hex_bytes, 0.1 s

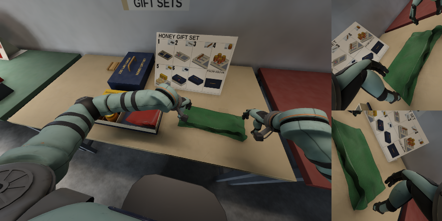R 335 430 223, 16 99 0, -4 0 100, 56, tips 13 5 104, 18 74 105, 3 74 105. L 69 430 291, 10 99 -5, -61 2 -80, 56, tips 12 -5 104, 18 -73 105, 3 -73 105. Base. Camera 512, -3 81 58, 100 4 0

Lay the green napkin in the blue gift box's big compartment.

8198537F07DB8157114D280080080080080080080080080085A7D88097FB8018E44DE800800800800800800800800800800800800
